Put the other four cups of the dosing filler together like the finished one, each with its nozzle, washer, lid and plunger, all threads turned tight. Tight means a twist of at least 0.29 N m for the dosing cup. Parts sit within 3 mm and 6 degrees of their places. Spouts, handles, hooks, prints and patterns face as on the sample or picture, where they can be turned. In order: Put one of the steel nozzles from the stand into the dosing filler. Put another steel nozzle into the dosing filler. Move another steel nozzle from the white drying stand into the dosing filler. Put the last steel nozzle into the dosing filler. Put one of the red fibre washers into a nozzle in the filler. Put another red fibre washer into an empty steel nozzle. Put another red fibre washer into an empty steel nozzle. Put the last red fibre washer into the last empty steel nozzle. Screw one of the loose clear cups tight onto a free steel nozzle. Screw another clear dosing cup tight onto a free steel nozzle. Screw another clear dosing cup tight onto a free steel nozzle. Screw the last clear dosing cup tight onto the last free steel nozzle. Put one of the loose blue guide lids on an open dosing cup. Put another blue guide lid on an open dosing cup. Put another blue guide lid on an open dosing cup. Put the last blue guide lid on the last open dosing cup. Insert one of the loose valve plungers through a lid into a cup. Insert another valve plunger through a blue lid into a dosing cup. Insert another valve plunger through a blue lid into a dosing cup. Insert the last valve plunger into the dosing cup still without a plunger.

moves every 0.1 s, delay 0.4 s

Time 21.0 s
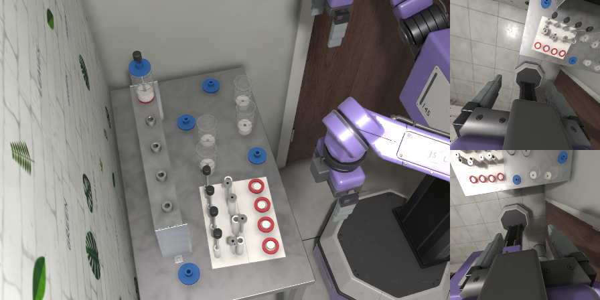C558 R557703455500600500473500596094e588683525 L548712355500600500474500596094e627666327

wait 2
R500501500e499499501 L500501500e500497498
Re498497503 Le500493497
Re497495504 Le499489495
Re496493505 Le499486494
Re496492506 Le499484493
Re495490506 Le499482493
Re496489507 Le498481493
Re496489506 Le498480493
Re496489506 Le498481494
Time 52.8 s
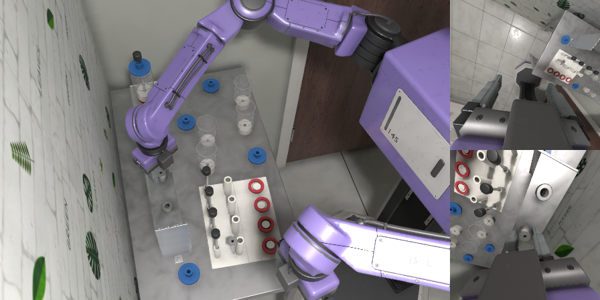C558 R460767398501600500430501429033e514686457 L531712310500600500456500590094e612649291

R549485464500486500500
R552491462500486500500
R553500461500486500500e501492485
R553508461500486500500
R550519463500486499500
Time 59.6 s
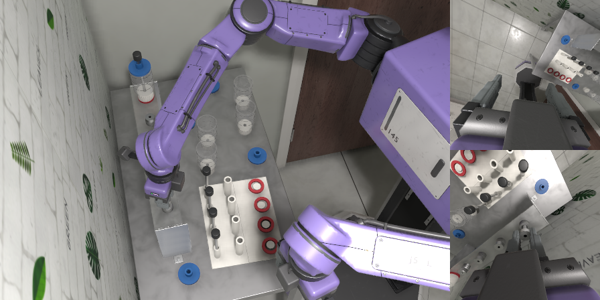C558 R465763377495600499475498403022e513687445 L531712310500600500456500590094e612649291

hold
hold
hold
hold
R500492501
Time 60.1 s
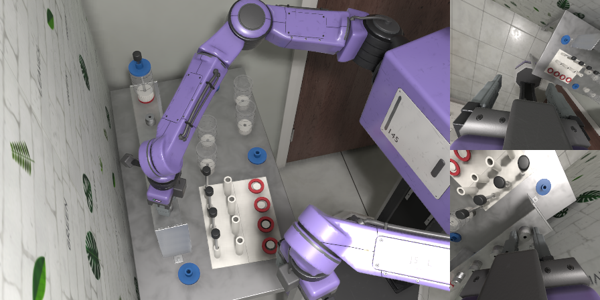C558 R465768377495600499475498403033e512689445 L531712310500600500456500590094e612649291

R501485501
R509482504500503500500
R521485508500507499500
R537493514499512499500
R551502519499515499521e507486534
R559513523499518499500e508489535
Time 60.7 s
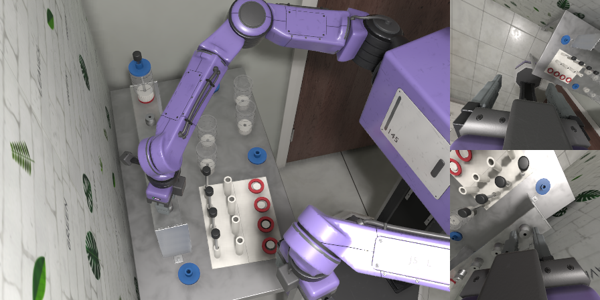C558 R465765377495600499474498403033e512688445 L531712310500600500456500590094e612649291

R562521524500519498500e507494530
R561528523500519498500e506496524
R559534522500519498500e504501518
R556539521500519498500
R553542520500520498500
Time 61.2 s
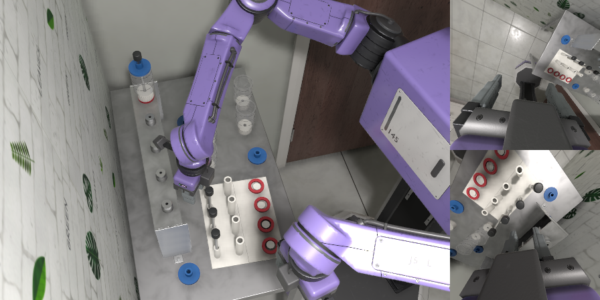C558 R484765384495600499456497410033e515682456 L531712310500600500456500590094e612649291

R550546519500519498500
R547549518500519498500e495514496
R542552516500519498500e492521491
R536552514500518498500e491525488
R526544510500515499500e492523487
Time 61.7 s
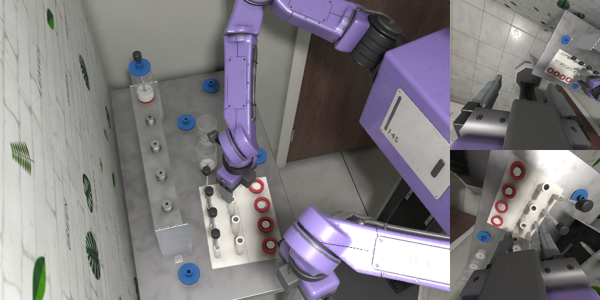C558 R508781393497600500432498427054e517681464 L531712310500600500456500590094e612649291

R516533506500510499500
R507518502500506500500
R503508501
hold
hold
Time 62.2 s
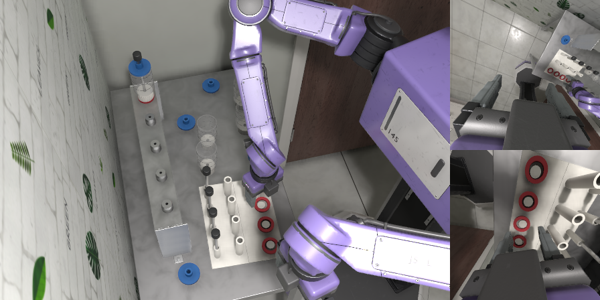C558 R524802399500600500415500447054e514689460 L531712310500600500456500590094e612649291

hold
R500506500
R500513500
R500521500
R500522500
R500518501
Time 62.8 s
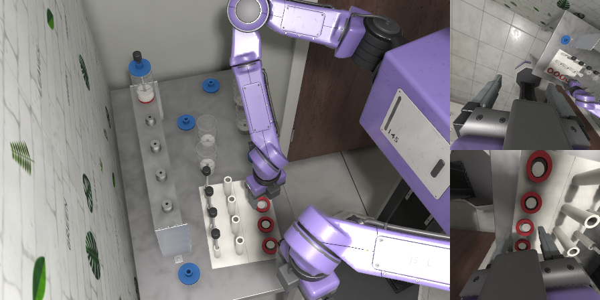C558 R525806399500600500413500450054e513692458 L531712310500600500456500590094e612649291

R500510500
R500504500
hold
hold
R500500500500500500485
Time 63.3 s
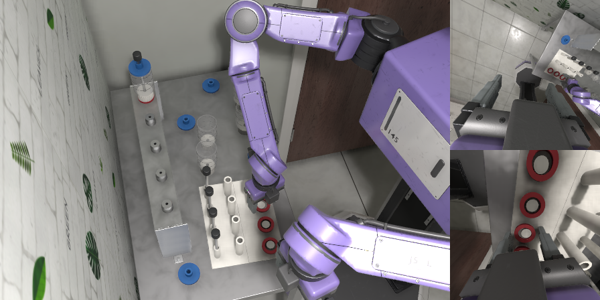C558 R525813399500600500413500450054e512697455 L531712310500600500456500590094e612649291

hold
hold
hold
hold
R501500500500500500495
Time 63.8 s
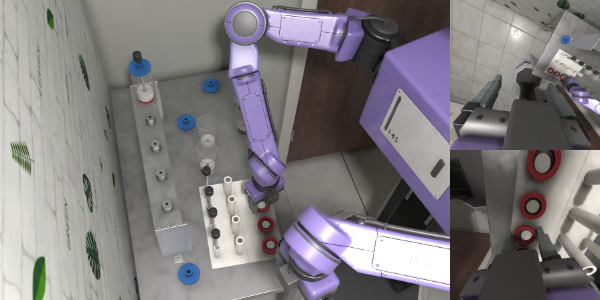C558 R525814399500600500414500450048e512697454 L531712310500600500456500590094e612649291

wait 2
R500500500
hold
R500499500
R500492500e501497507
R499483500
R495466501
R489453503
R481445506e513468532
R473444508
R465447510500500499500
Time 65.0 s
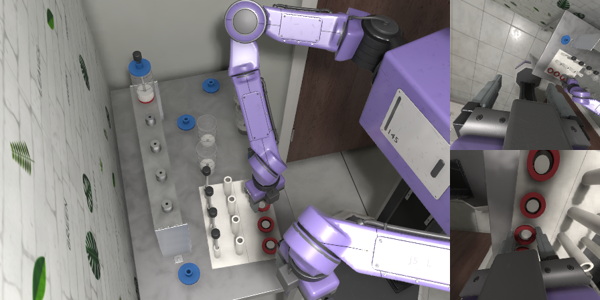C558 R525812399500600500414500450043e512696456 L531712310500600500456500590094e612650291

R458450511
R454454512e515489527
R450457513
R448462514
R445466515
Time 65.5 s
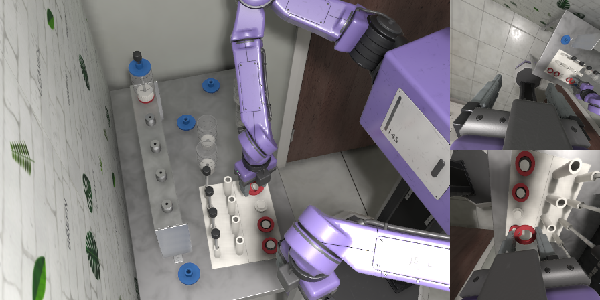C558 R517790402500600500414500450043e518684469 L531712310500600500456500590094e612649291

R443471516
R441474516
R440480517e496503494
R439484517e493505490
R439490517e490508485
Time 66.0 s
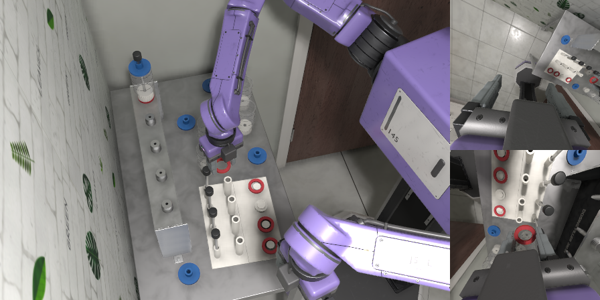C558 R498773407500600500414500450043e523680478 L531712310500600500456500590094e612649291

R441494516e488508481
R453499512
R467502508
R483502505
R493501502
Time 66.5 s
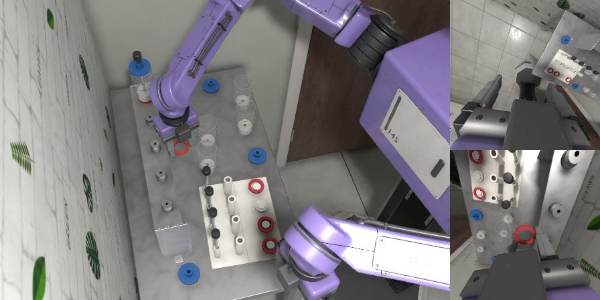C558 R469763415501600500414501450043e521681475 L531712310500600500456500590094e612649291

hold
R500500500
hold
R500501500
R500505500
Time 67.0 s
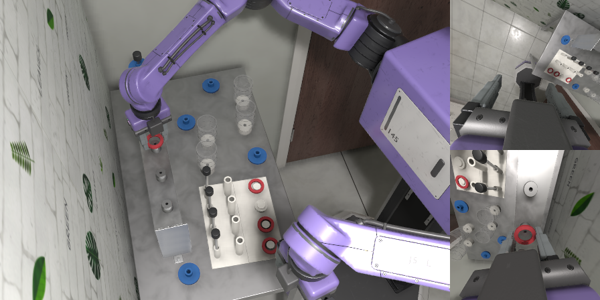C558 R455763419500600500414500450043e518684470 L531712310500600500456500590094e612649291

R500509501
R500513501
R500515501
R500516500
R500516500
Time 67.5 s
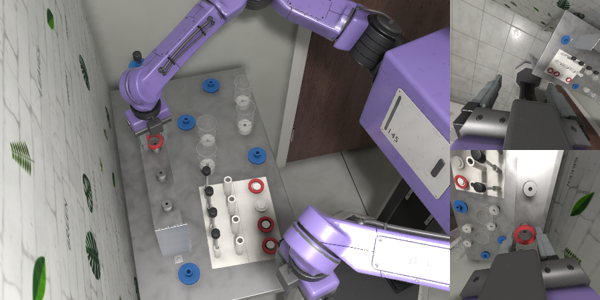C558 R455763419500600500414500450043e518684470 L531712310500600500456500590094e612649291

R501513500500500501500
R501509500500500501511
hold
hold
hold
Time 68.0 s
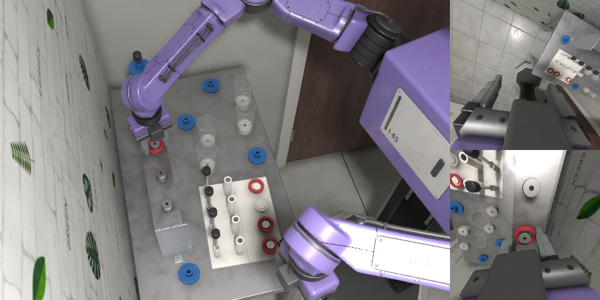C558 R455770420500600500414500450043e517686469 L531712310500600500456500590094e612649291

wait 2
R500492500
R500483500
R502475500
R507474499500502500500e506491508
R521480498500506500500e509490515
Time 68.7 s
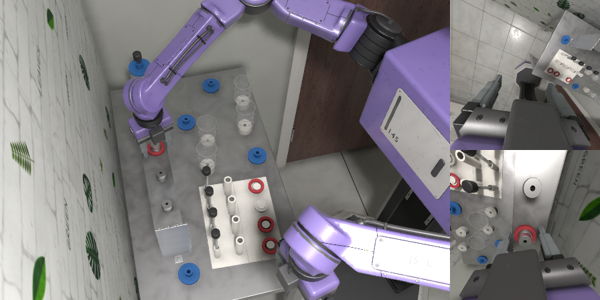C558 R455772420499600500413499450054e517687469 L531712310500600500456500590094e612649291

R537489497500510499500e512490521
R553500496500513499500e515491526
R562508496500516499500
R567515495500518500500
R567520495500518500500
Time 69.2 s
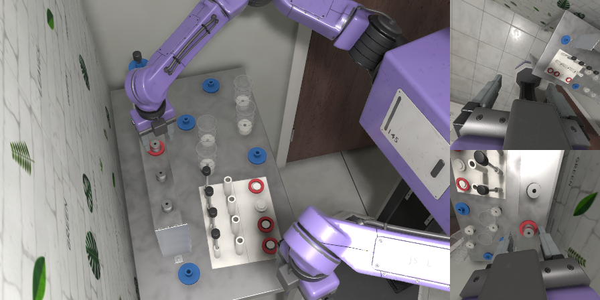C558 R459763419499600500412499453054e519683471 L531712310500600500456500590094e612650291

R566525495500518499500e509501514
R564530495500518499500e505503509
R561535496500519499500e501505504
R558539496500518499500e496505497
R553544496500518499500e490507489
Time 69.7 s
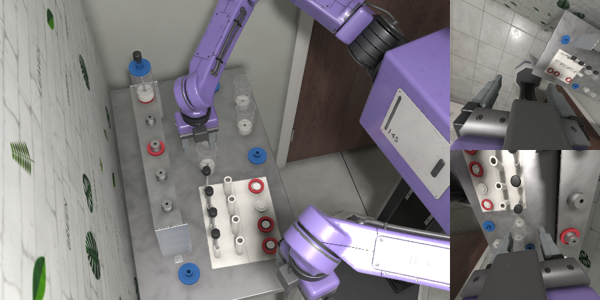C558 R486768417499600500403499476054e526680482 L531712310500600500456500590094e612649291

R548549496500518499500e485509481
R539555497500518500500e480515474
R530556498499517500500e480521473
R519548499499514500500e483522477
R511535499499510500500e489520485
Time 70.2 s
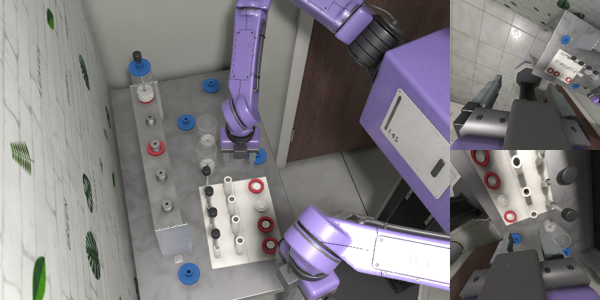C558 R511784415500600500400500503054e526681483 L531712310500600500456500590094e612649291

R504519500e494510491
Re498505497
R500502500
hold
hold
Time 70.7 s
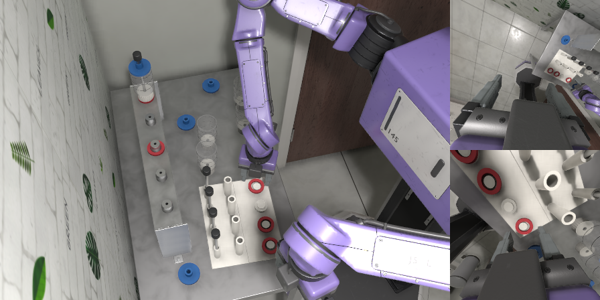C558 R522805414500600500403500524054e518689473 L531712310500600500456500590094e612649291

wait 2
R500506501
R500513501
R500520501
R501522500500501499500
R500517500
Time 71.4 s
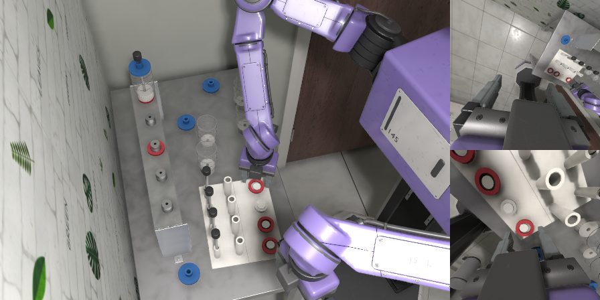C558 R522806414500600500403500525054e517690472 L531712310500600500456500590094e612649291

R500510500
hold
R501501500
hold
R500500500500500500484
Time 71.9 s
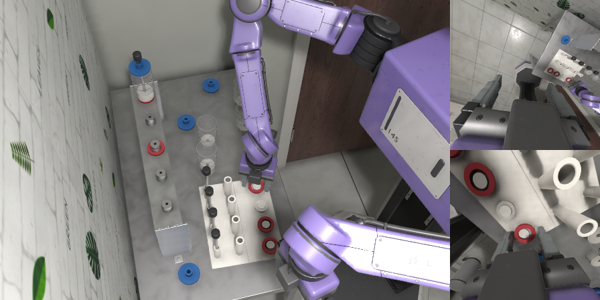C558 R522813414501600500403501526054e515694468 L531712310500600500456500590094e612649291

R500500500
hold
hold
hold
hold
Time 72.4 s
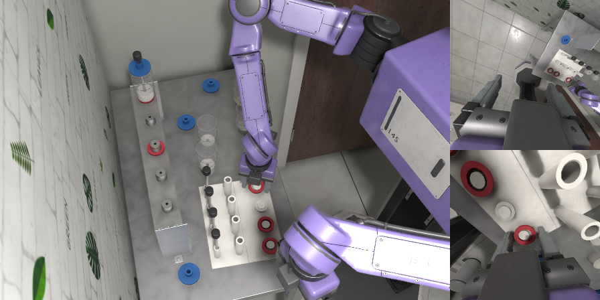C558 R522814414500600500403501526054e515695468 L531712310500600500456500590094e612649291

R500492500
R499483500e505492511
R493472502
R486464505
R475456509
R467450512e522478533
R460449514e523484533
R457450516
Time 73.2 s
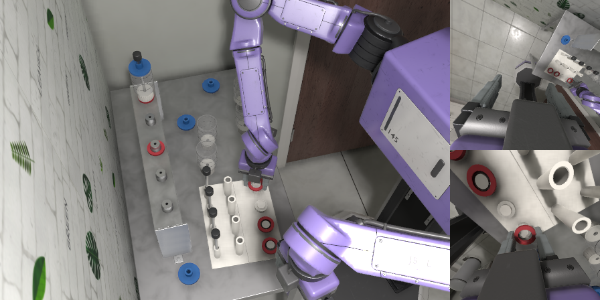C558 R521809414500600500403500526042e517692471 L531712310500600500456500590094e612649291

R454452517
R452454518
R449457518
R447460519e506496505
R445465519e501496499
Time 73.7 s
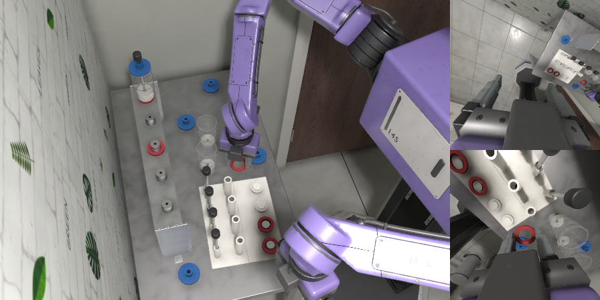C558 R507789419500600499403500526042e526684484 L531712310500600500456500590094e612649291

R443469520e496498494
R440474521
R439479522
R439487522
R441494521
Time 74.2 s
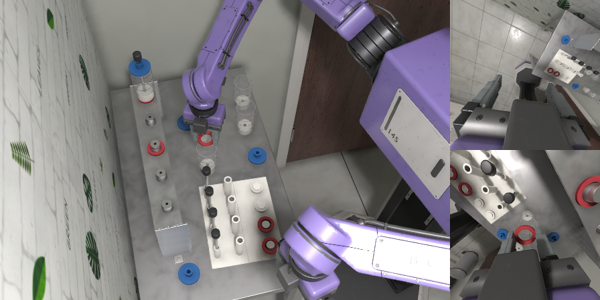C558 R488772426501600500403501526042e531681489 L531712310500600500456500590094e612649291

R452500517
R465503513
R481503507
hold
hold
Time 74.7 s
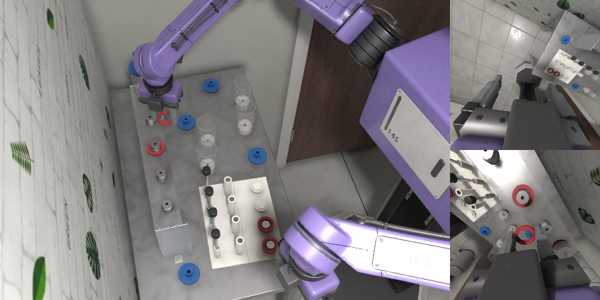C558 R460762437501600500403501526042e525681481 L531712310500600500456500590094e612649291

hold
hold
R501502500502499499500
R501504500503499499500
R501510500
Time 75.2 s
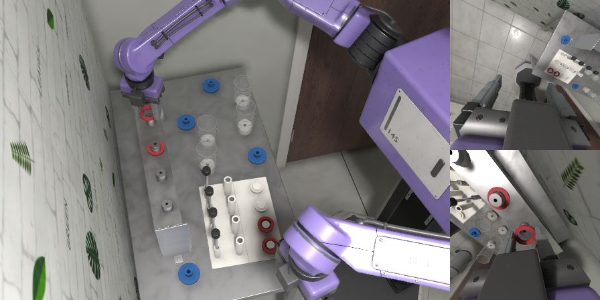C558 R450763441500600500403500526042e522682476 L531712310500600500456500590094e612649291

R500515500
R500520501
R500521501
R500516501
R500510500500500500512
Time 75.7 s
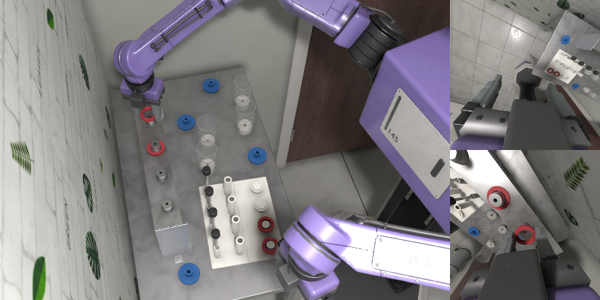C558 R451764440501600502403501525042e521682475 L531712310500600500456500590094e612649291

hold
hold
hold
R500501500
hold
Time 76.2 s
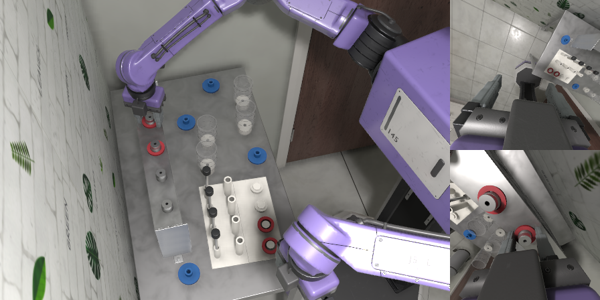C558 R450772441501600503403501525044e520685474 L531712310500600500456500590094e612649291

hold
R500492500e501500503
R501484500
R502476499
R506474496
R518480487500499500500
R531488477500497500500
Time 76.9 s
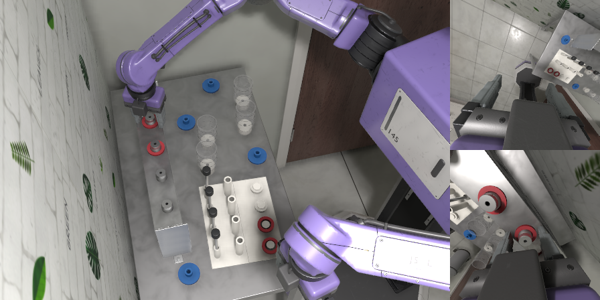C558 R451771441501600503403501525054e520685474 L531712310500600500456500590094e612649291

R544497468500496499500e510491512
R552502463500496499500
R556506460499496500500
R557509460499495500500
R557513460499495500500
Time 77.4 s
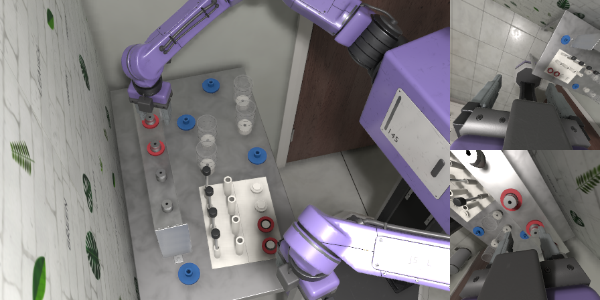C558 R457763436501600503403500523054e523680477 L531712310500600500456500590094e612649291

R556515460499495499500e497493489
R555518460499495499500e494494484
R554520460499495499500e491496478
R554524461499495500500e489496472
R553527462499495500500e487498467
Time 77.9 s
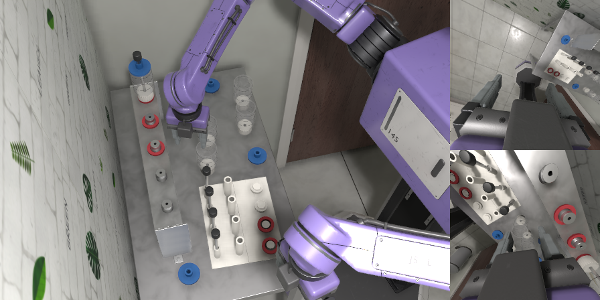C558 R479765420500600502402500517054e526676479 L531712310500600500456500590094e612649291

R552530464499495500500e486500461
R550533464499495500500e485504455
R548539466499496500500e485509450
R544544468499496500500e486515446
R538550473499495500500e487524448
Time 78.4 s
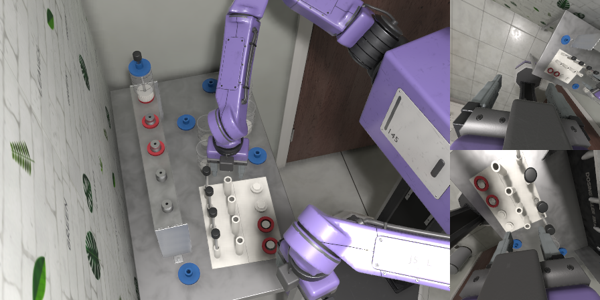C558 R504776401500600501400500509054e522674469 L531712310500600500456500590094e612649291

R530552478499495500500
R520546486499496500500
R511535492
R504520497499499500500
hold
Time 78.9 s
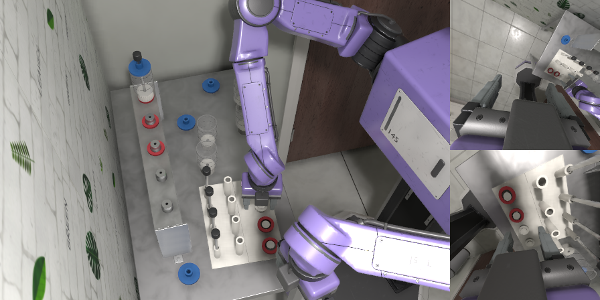C558 R523794387500600501400500502054e515678447 L531712310500600500456500590094e612649291

hold
hold
R500507499
R500514499
R500521500e497517495
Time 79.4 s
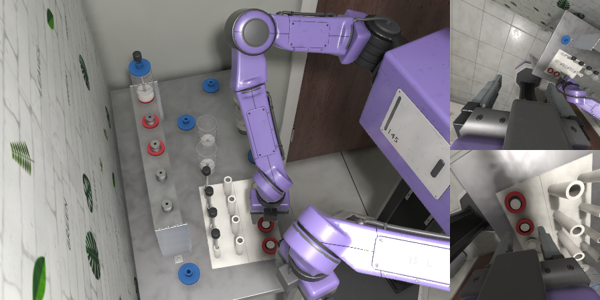C558 R527806385500600501400500500054e513686437 L531712310500600500456500590094e612649291

R500522500
R500517500499500500500
R500510500
R500504500
hold
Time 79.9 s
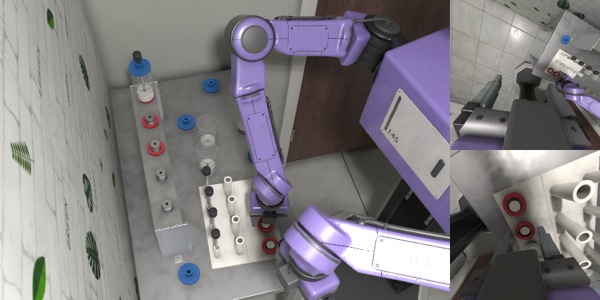C558 R527810384500600500400500500054e513689435 L531712310500600500456500590094e612649291

hold
R500500500500500500484
hold
hold
hold
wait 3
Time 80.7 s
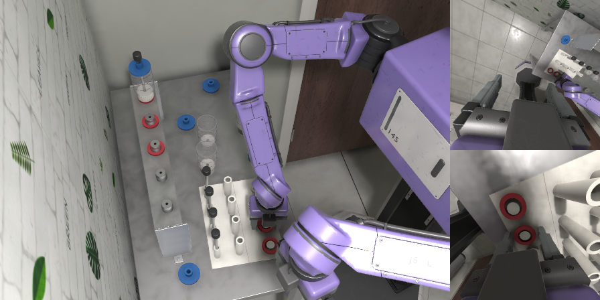C558 R527814384500600500400500500054e512693434 L531712310500600500456500590094e612649291

hold
R500493500
R499484500
R496468501
R491455502e504470523
R483446503e506467531
R475445505e508469535
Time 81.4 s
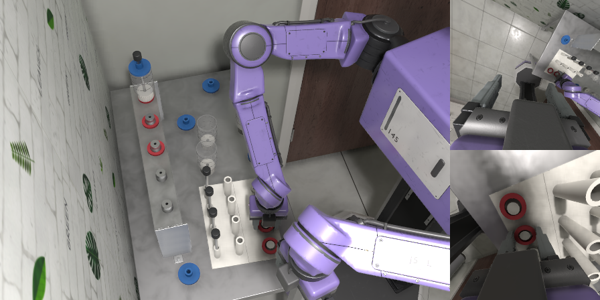C558 R527814384500600500400500500044e512693435 L531712310500600500456500590094e612649291

R468447507e509474536
R462450507e509480535
R457453508e509486533
R453457509e508490528
R450461510e506495523
